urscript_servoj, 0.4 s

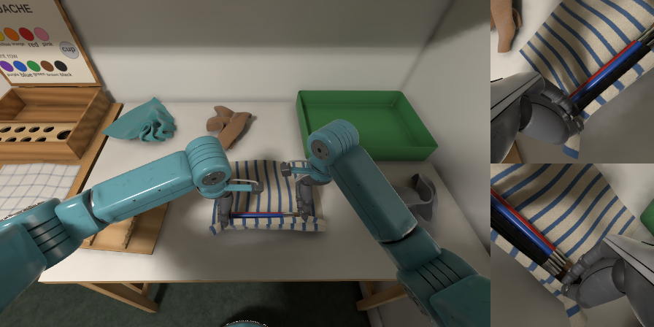R joints 33 15 -31 100 28 -115 35, 397 -144 64, -62 -1 -79, 79 1 -62, 0, tips 15 45 122, 19 55 125, 4 52 124. L joints 51 19 -67 103 43 -100 71, 380 49 62, -50 -1 -86, -86 -3 50, 0, tips 16 -45 122, 21 -58 125, 4 -55 124. Torso joints 326. Base. Head 0 52. Camera 137 0 595, 62 0 -78, 0 -100 0
servoj([0.5695, 0.2554, -0.5381, 1.7451, 0.4908, -2.0073, 0.6149]) # right
rq_move(255) # right
set_thumb([0.015, 0.045, 0.122]) # right
set_index([0.019, 0.055, 0.125]) # right
set_middle([0.004, 0.052, 0.124]) # right
servoj([0.8918, 0.3390, -1.1730, 1.7978, 0.7421, -1.7452, 1.2343]) # left
rq_move(255) # left
set_thumb([0.016, -0.045, 0.122]) # left
set_index([0.021, -0.058, 0.125]) # left
set_middle([0.004, -0.055, 0.124]) # left
set_torso([0.326])
set_base([0.000, 0.000, 0.0000])
set_head([0.0001, 0.9008])

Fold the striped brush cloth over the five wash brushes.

set_thumb([0.018, 0.063, 0.113]) # right
set_index([0.020, 0.040, 0.118]) # right
set_middle([0.005, 0.047, 0.121]) # right
servoj([0.9341, 0.2986, -1.1240, 1.6209, 0.8736, -1.7469, 1.1012]) # left
set_thumb([0.018, -0.063, 0.113]) # left
set_index([0.020, -0.041, 0.118]) # left
set_middle([0.004, -0.050, 0.121]) # left
